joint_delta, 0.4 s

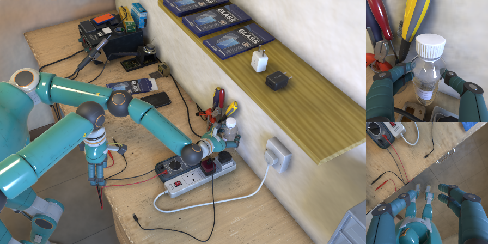R joints 156 50 -95 92 126 -88 150, 471 -22 244, 0 0 -100, 19 -98 0, 45, tips 0 -32 146, 12 30 147, -12 30 146. L joints 116 35 -100 36 -143 82 16, 797 371 102, 43 85 -31, 90 -44 3, 48, tips 0 34 145, 12 -30 146, -12 -33 145. Torso joints 327. Camera 846 -645 1178, -15 68 -72, 97 25 3

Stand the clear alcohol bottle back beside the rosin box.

R501500500500500499500501t500500500i500500500m500500500 L490502506497515489493485t500485496i500508499m500513498
